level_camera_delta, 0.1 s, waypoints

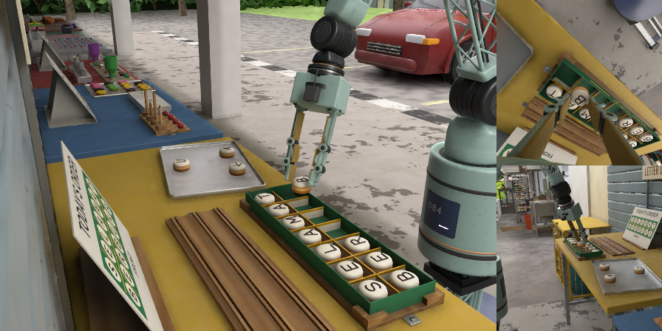R 127 431 1052, -23 91 -34, 85 2 -53, 48. Camera 532, 0 36 93, 100 1 0

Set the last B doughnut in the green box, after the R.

R522500448497491499499
